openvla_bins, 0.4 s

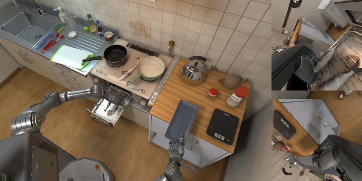R 282 284 1055, 24 -89 39, 18 43 88, 1, tips 19 45 147, 27 63 150, 5 63 148, -15 61 145, -32 60 130. L -146 99 1430, 21 17 96, -91 -33 25, 36, tips 18 -29 148, 24 -83 149, 5 -83 149, -15 -84 145, -33 -87 130. Camera 1331, -6 -52 -85

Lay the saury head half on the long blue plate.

128 128 128 128 128 128 0 128 128 128 128 128 128 128 128 128 128 128 128 128 128 128 128 128 128 128 128 128 65 128 124 129 129 133 128 128 131 128 128 132 128 128 132 128
